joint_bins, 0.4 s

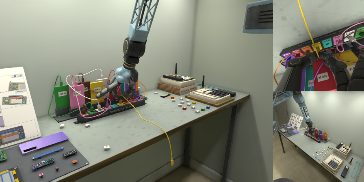R joints -53 67 -7 90 36 2 -86, 603 581 901, 30 23 -93, -24 96 16, 1, tips 0 -11 175, 30 126 156, 0 13 178, -30 31 178. Torso joints 769. Base. Camera -398 589 1231, 95 -9 -29, -9 -100 0

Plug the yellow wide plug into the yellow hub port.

131 130 131 127 127 127 127 0 128 127 128 128 128 128 128 128 127 128 128 128 128 128 128 128
